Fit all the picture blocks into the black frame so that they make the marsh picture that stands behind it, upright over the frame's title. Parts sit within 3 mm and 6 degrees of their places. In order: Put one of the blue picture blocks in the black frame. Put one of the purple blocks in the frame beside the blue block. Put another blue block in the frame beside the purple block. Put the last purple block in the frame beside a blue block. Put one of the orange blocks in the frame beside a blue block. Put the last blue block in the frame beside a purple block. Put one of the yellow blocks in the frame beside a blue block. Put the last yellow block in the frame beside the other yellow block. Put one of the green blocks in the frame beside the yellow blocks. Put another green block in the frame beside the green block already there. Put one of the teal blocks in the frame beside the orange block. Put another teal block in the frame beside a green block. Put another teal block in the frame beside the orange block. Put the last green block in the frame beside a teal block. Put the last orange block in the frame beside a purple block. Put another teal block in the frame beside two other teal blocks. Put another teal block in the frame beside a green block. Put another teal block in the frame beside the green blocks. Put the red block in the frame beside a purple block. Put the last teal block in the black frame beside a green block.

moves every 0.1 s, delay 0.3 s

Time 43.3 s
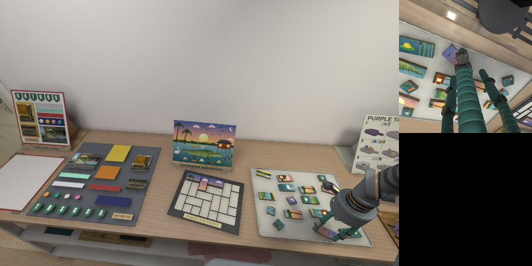C542 R617679311499600500449500414063e600554285

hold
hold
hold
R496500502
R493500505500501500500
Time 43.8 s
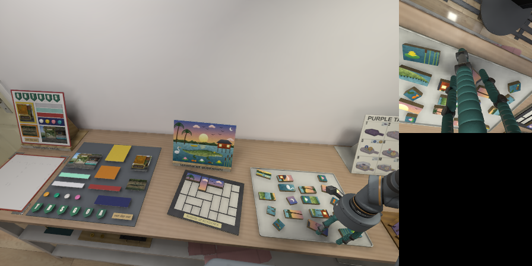C542 R620682310500600500448500414063e603557286

R490500508
R489500509500501500500
R490500508
R492500506
hold
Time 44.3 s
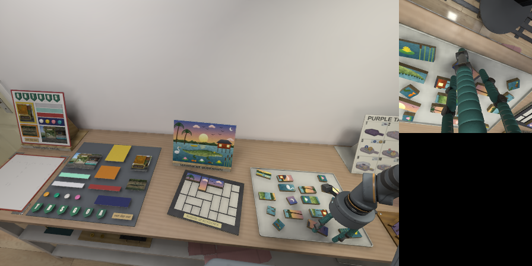C542 R616682312500600500448500415063e602557288

R499500501
hold
R500500500
hold
R500504500
R500508501
R500508501
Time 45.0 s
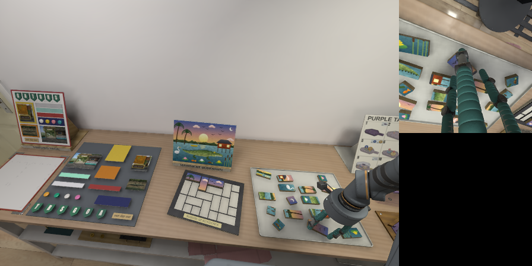C542 R614682314500600500447500415063e600556290

R500505501
hold
hold
R500500499500501500484
hold
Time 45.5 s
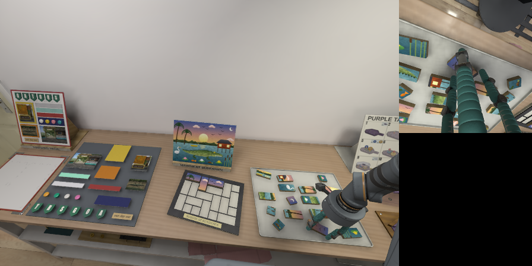C542 R614685314500600500447500415063e601558292

hold
hold
hold
hold
hold
hold
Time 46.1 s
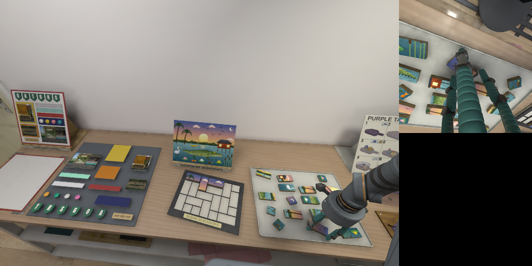C542 R614685314500600500447500415063e601558292

hold
hold
R500500500500500500496
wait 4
R500494500
R498486501500498500500
R489478505500491500500
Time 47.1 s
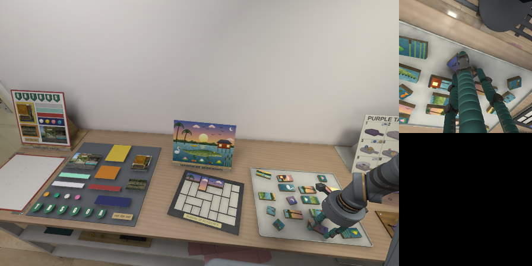C542 R614685314500600500447500415049e601558292

R477474511500484500500
R462480520499477500500
R450489526499473500500
R444496530499470500500
R442499530500467501500
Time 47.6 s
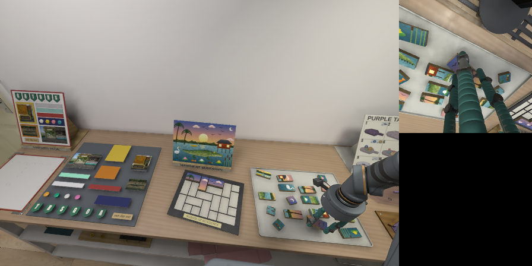C542 R609677317500600501458501409049e595553288

R443500529500465501500
R443500529500465501500e470505520
R443500530500464501500
R442500529501463501500
R442500530501464501500
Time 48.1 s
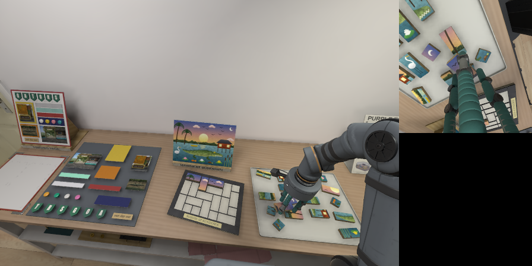C542 R580674333501600499515499401049e578551300

R443500530500466501500
R447502528500468501500
R452505525500470501500
R462509520500475501500
R472512515501479501500
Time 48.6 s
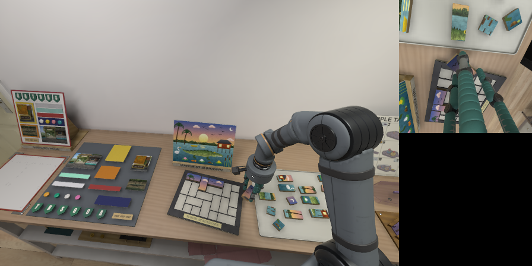C542 R550674350501600500573499431049e561555313

R485513508501486501500
R495511502501494501500
R500506500
R501502500
hold
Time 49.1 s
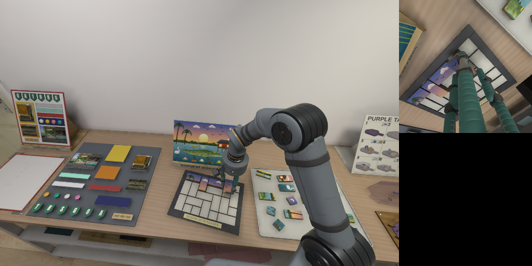C542 R532679360500600499595499469049e548562323

hold
R501503500
R501507500
R500507500
R500505500
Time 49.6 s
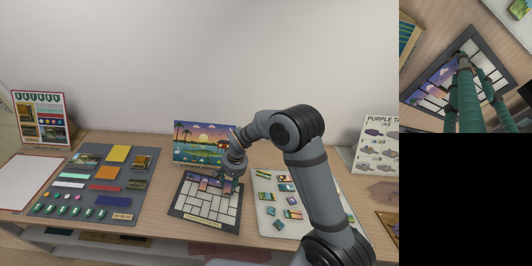C542 R531681360500600500595500470049e548563324

R500504499
R500503500500500500510
R500501500500500500506
hold
hold
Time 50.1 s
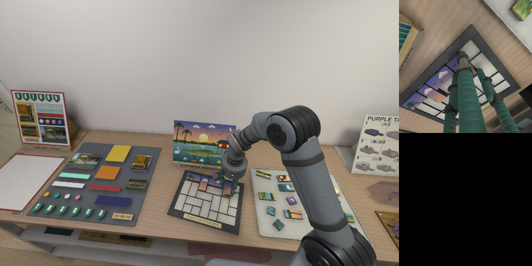C542 R532684360500600500595500470050e547564325

hold
hold
R500493500500501500500
R503487499500503500503
R516484492500510500500
R533486485500518500500
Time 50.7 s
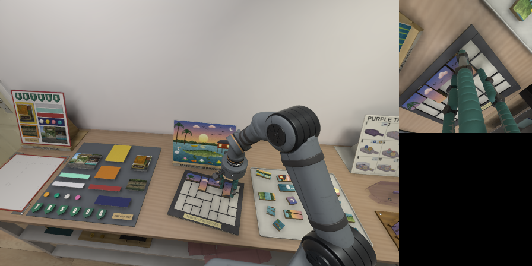C542 R532684360500600500595500470056e547564325

R547491478500525500500
R556496474500530500500
R559498472499533500500e538493476
R560499472499535500500e538493475
R560500472500535499500e535495476
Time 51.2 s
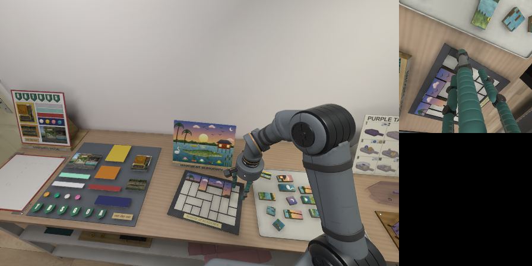C542 R550677350500600501578501437059e561557315

R559501473500535499500
R556502474499534499500
R551503476499532500500
R541506481500527499500
R531509485500523499500
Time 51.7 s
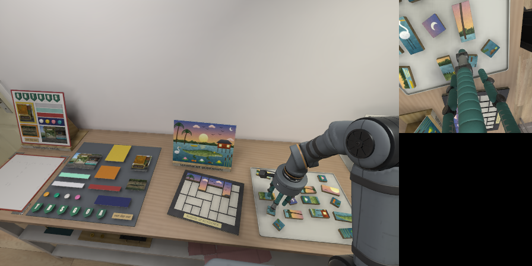C542 R579677336500600501529501404059e576554304

R517511491499514499500
R507511497499506499500
R501507501
hold
hold
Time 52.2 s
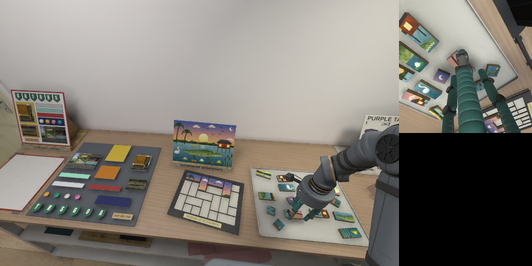C542 R595681327499600500489500401059e588555299

R500500500500500500500
hold
hold
R500504500
R499508500500501500500
R500508501
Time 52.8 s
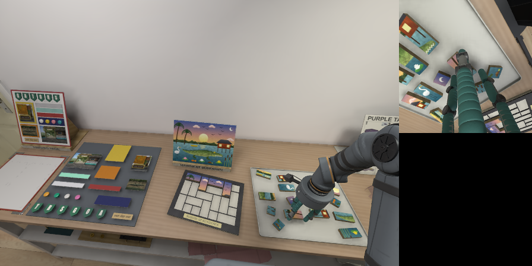C542 R596682327500600500488500401059e589557300

R500505501
hold
hold
R500500499500500500488
hold
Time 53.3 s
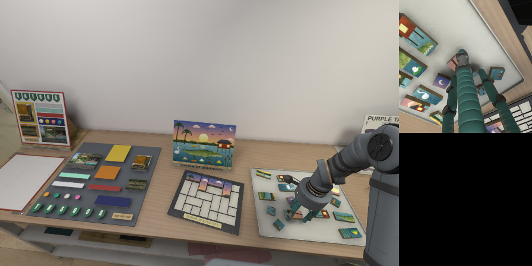C542 R596685328500600499488499401059e589558302

R500500500
hold
hold
hold
R500500500500500500496
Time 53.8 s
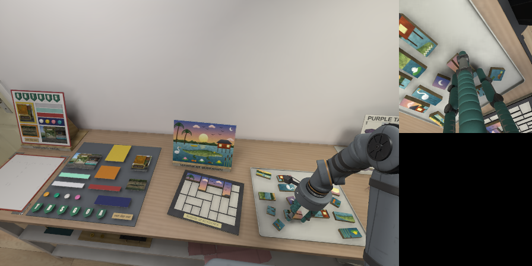C542 R596685328500600500488500401050e589558302

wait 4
R500494500
R498486500500499500500
R489478503500495500500
R478475507500491500500
R461480512500487500500
R448488516500485500500
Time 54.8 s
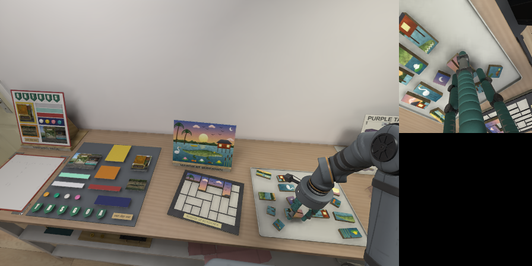C542 R595681328500600500489500401049e588557301

R441495518500483500500
R440499518499481501500
R439500518500480501500e467507517
R440500518500479501500
R440500518500478501500
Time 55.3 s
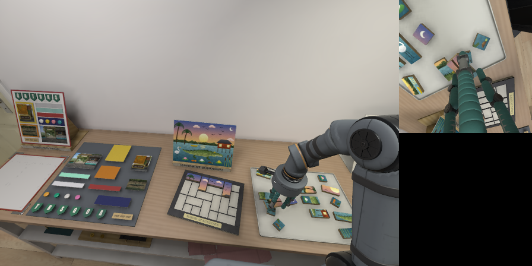C542 R570674336501600500516500401049e575551301

R439500519500478501500
R439500519500478501500
R439500518501477501500
R440500518501478501500
R441500518500479501500
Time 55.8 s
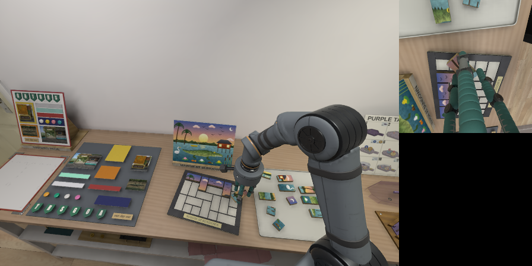C542 R538674347501600499554499416049e556555311

R440500519500480501500
R440501518501480500500
R445502516501482500500
R450504515501483501500
R461509513501485501500
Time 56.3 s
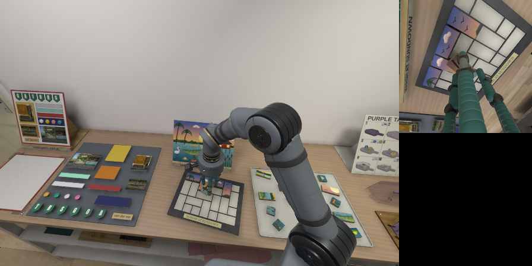C542 R505674358500600499583499444049e535561322

R471513509501488501500e480519508
R485513505501493501500e489513505
R496511501500497501500e497509503
R501507500500499501500e501504501
hold
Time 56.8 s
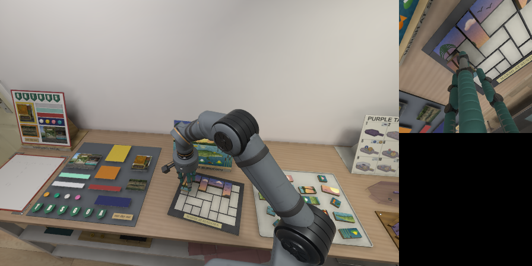C542 R484679365501600500595499468049e517570329

hold
hold
R500500500
hold
R500502500
R500505500
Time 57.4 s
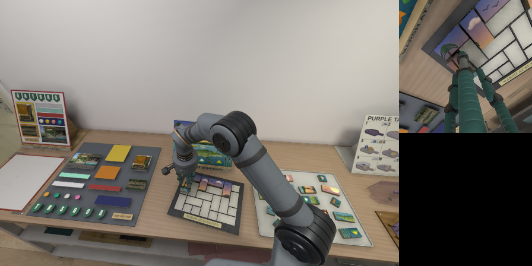C542 R483680365500600500595500470049e516572330

R499506500
R499506500
R500505500
hold
R500502500500500500510
R500501500500500500506
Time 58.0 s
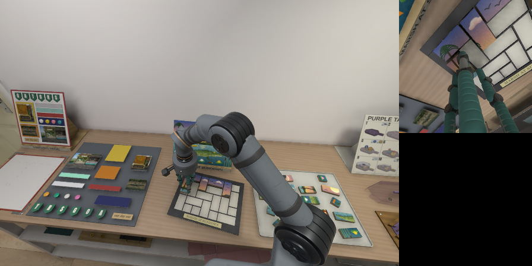C542 R483683365500600500595500470049e515573331

hold
hold
hold
hold
R500493500
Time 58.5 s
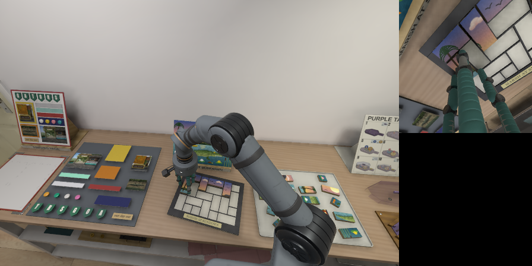C542 R483684365500600500595500470056e515574331

R503487499500502500494
R516485497500508500500
R531486495500515500500
R547490493500521500500
R556495490500524500500
R561498490500527500500
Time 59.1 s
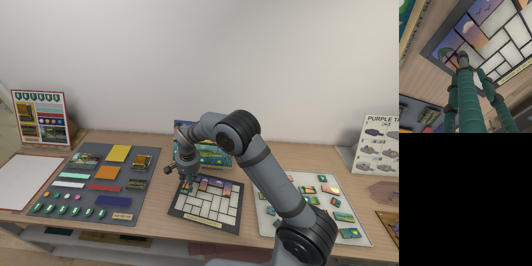C542 R488679364500600500593500462050e519570329

R562499489499529500500
R562500489499531500500
R562500490499532499500
R561500490499533499500
R561500490500534499500
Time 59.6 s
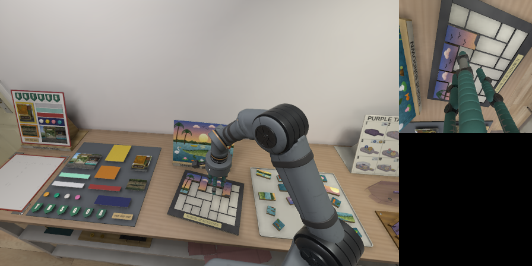C542 R518677358499600501564501423050e539562323

R562500489500534499500
R561500489499534500500e538498487
R561500490500534500500e538500486
R561500490500533499500
R561500490500531499500
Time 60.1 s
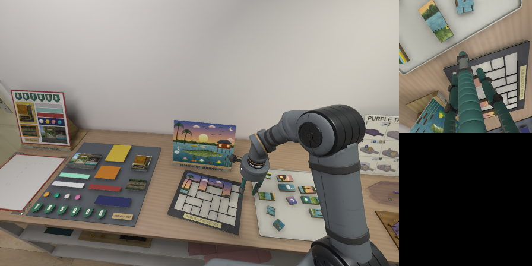C542 R552676351500600500505500400050e560557316

R560501490499530499500
R556502491499527499500
R550503492500525499500
R541506493500523499500
R531508495500519499500
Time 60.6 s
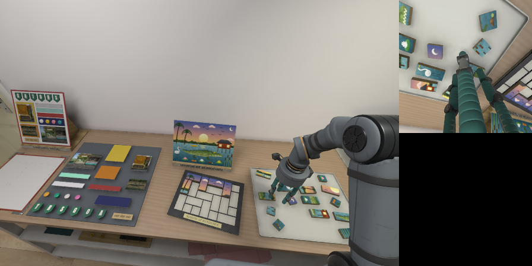C542 R584677345499600500448499415050e579557309

R517511498500511499500
R506511500500505499500
R500507500
hold
hold
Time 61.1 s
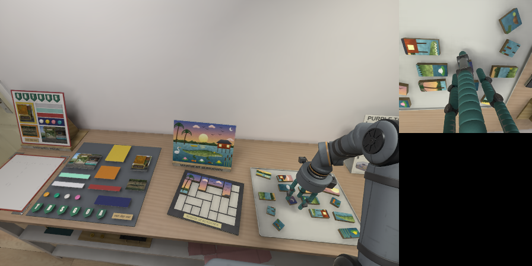C542 R601681342499600500423499436050e591560307

hold
R500504500500499500500
R500508501
R500508500
R500505500
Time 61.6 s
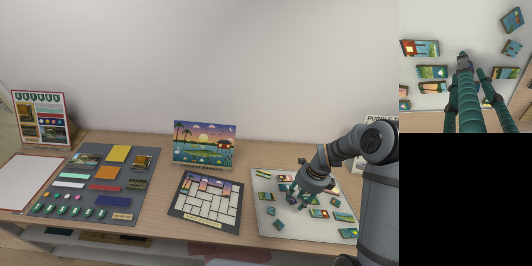C542 R601683342500600500423500436050e591561309

R500502500
hold
R500500500500500500488
hold
hold
hold
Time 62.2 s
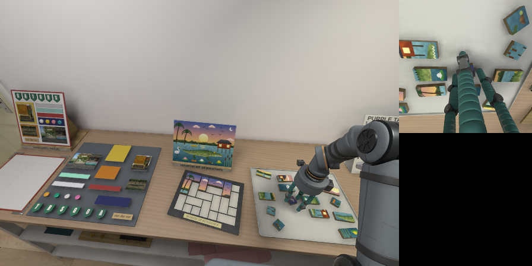C542 R601685342500600500423500436050e592563310

hold
hold
R500500500500500500496
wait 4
R500497500
R500493500500499500500
R499488500500495500500
R497483501500490500500
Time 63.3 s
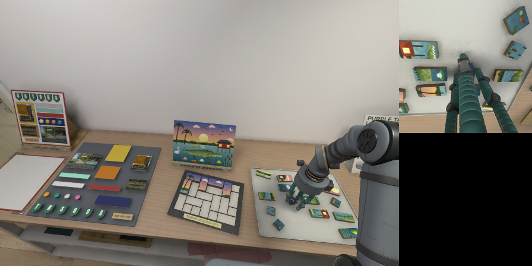C542 R601685342500600500423500436041e592563310

R489481504500482500500
R480482508500474500500
R470487511500467500500
R464491514500462500500
R461496514499459500500e478500507
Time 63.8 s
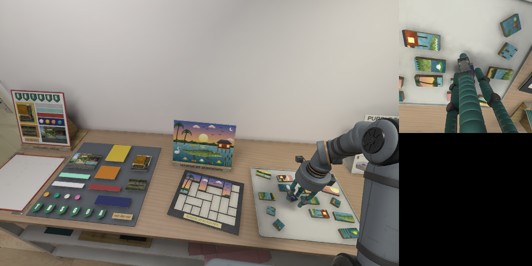C542 R599678342500600500434500425041e589558307

R460498515499457501500e479503510
R460499514500455501500e479503511
R460500515500453501500e478501512
R460501514500452501500e478504513
R460500515500452501500e478504512
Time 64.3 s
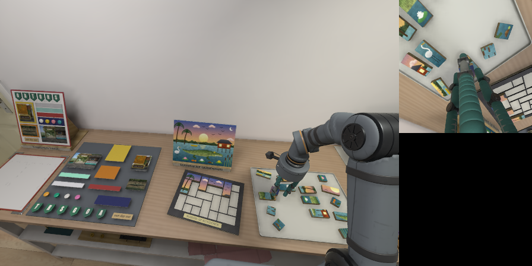C542 R581673350501600499499499400041e578557310

R461500514500454501500e478504512
R462501514500455500500e477504512
R465503513500456500500
R469504512500459501500
R474505509500464501500
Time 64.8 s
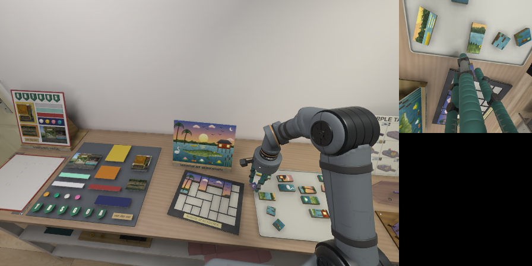C542 R559674358500600500577500436041e566558317

R479507508500468501500
R486510505500474501500
R492511503500482500500
R497509501501490500500
R499506501
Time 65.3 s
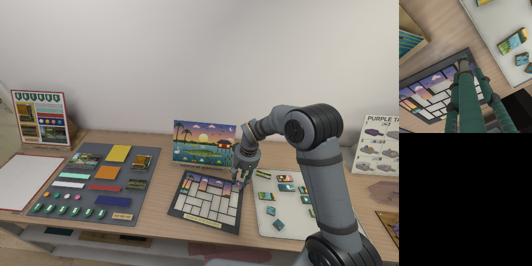C542 R543676365500600500600500504041e556562324

R500503500
hold
hold
hold
R501504499
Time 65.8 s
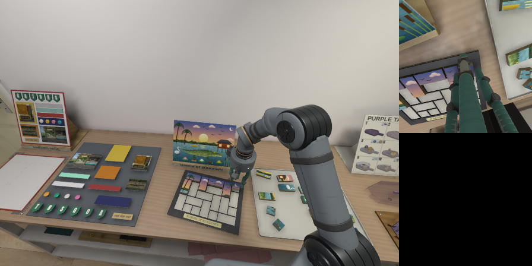C542 R541680366500600500598500522041e554564326

R501507499
R500507500
R500505500
R500503500
R500502500500500500510
R500502500500500500506
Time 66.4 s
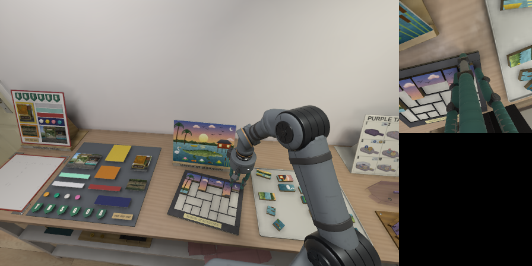C542 R541683365500600500598500521041e554565327

R500501500
hold
hold
hold
R500493500
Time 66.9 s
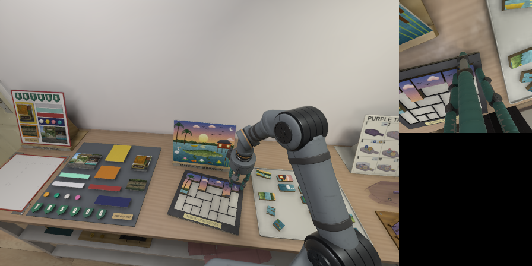C542 R541684365500600500598500521047e554566328

R503487500500499500512
R517484499500495500500
R534486498499492500500
R550491499499490500500
R559496499500488500500
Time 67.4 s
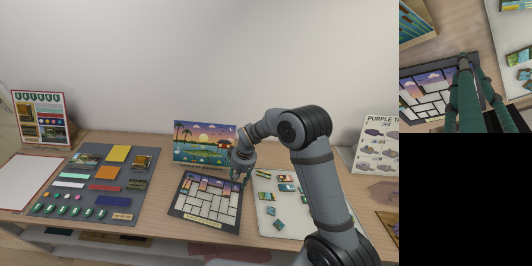C542 R542680365500600500597500523049e554564326

R563498498500486500500
R563499498500485500500e538504492
R564500498500484500500
R565501498500483499500
R564501499500483499500
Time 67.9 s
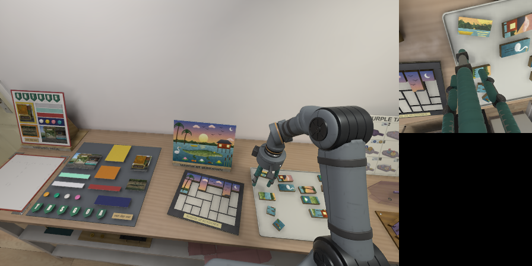C542 R571676363500600500590500544059e570561322

R563500499500483499500
R564500499500483500500
R564500498500483500500
R564500498500483499500
R562500499500484499500
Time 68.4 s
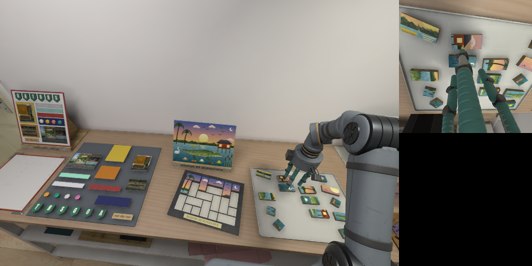C542 R606677361499600500572501569059e590565318

R559501499501486499500
R554503499501487499500
R543506499500488499500
R532509500500490499500
R518511501500494499500
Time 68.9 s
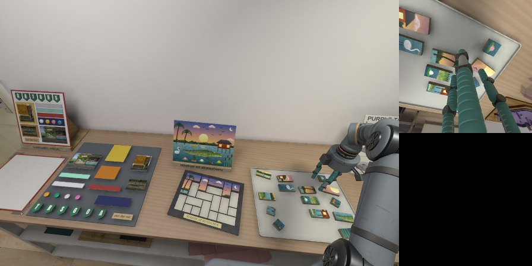C542 R640677359499600500549500587059e609573317

R507511500500497499500
R501507501
hold
hold
R499500500
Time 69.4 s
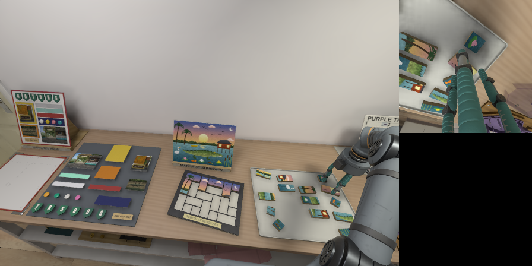C542 R651682359499600499537501593059e617582319

R500501499
R500505499
R500508498
R500508499
R500505499
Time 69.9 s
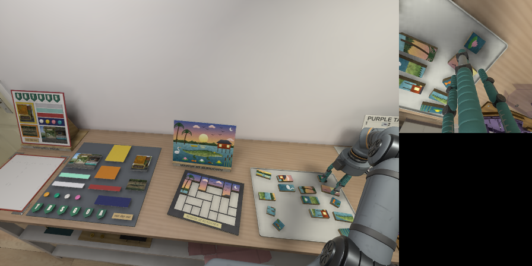C542 R652683359500600500538500593059e617583319

R501502500
hold
hold
R500500500501500500488
hold
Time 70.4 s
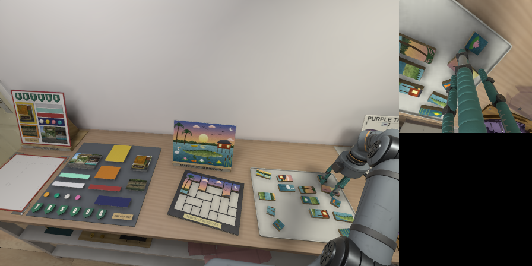C542 R652686358500600500538500593059e618584319

R500500500500500500500
hold
hold
hold
R500493500500500500496
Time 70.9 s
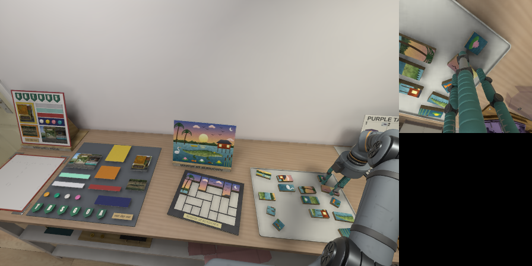C542 R652686358500600500538500593050e618584319

R498485500500502500500e497493495
R487477499500510500500e491484493
R473474498500519500500
R455479498500525500500
R442489498499529500500
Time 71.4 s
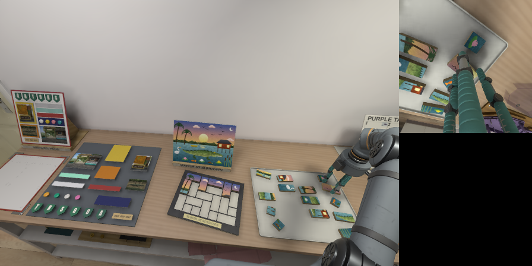C542 R651681358500600500540500592050e617582318

R437496498499533501500
R435499498499537501500
R435500498500539501500
R435500498500541501500
R435500497500543501500
